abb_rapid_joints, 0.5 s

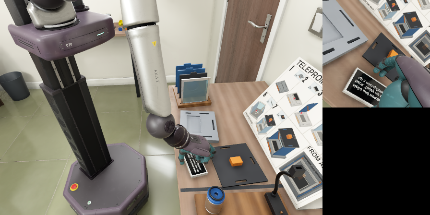R joints -4 82 -12 80 -76 -39 36, 580 65 31, 0 0 -100, 62 79 0, 72, tips 15 4 124, 24 91 126, 6 90 125, -10 40 66, -21 39 60. Torso joints 879. Base. Camera 767 -311 592, -51 59 -63, 78 63 -4
MoveAbsJ [-4.5,81.8,-11.6,79.8,-75.8,-38.6,35.7], vmax, fine, tool0;
g_MoveTo 71.9;
Set_thumb [15.1,3.5,124.4];
Set_index [23.8,90.5,125.6];
Set_middle [6.0,90.3,125.3];
Set_ring [-9.7,40.0,66.0];
Set_little [-20.8,39.2,59.6];
Set_torso [879.4];
Set_base [0.0,0.0,0.0];

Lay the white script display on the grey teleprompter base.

MoveAbsJ [-4.1,83.9,-11.4,77.9,-75.4,-38.6,35.0], vmax, fine, tool0;
g_MoveTo 56.4;
Set_thumb [15.1,11.3,124.4];
Set_index [23.8,82.9,125.6];
Set_middle [6.0,80.8,125.3];
Set_ring [-9.8,40.2,66.0];
Set_little [-21.3,39.2,59.7];
